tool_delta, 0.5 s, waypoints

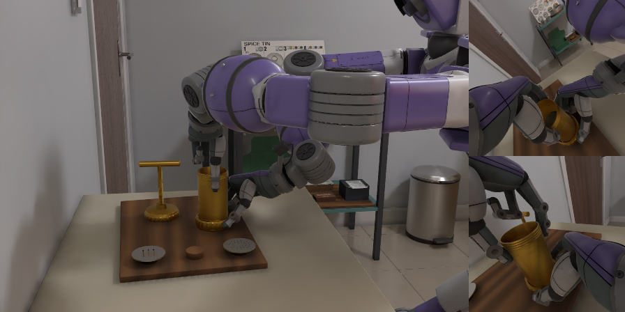R -37 410 1004, -64 63 -44, -56 1 83, 44, tips 15 7 125, 15 86 125, 6 45 63, -10 43 56. L -44 329 1000, 0 100 0, 14 0 -99, 51, tips 17 -12 125, 24 -78 125, 6 -78 126, -10 -42 56. Camera 438, 0 27 96, 100 0 0

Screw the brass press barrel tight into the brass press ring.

R499500501500500500485t501530496i503469495m500500500r500500500 L502499500501500607485t501470494i498514498m500516496r500499499
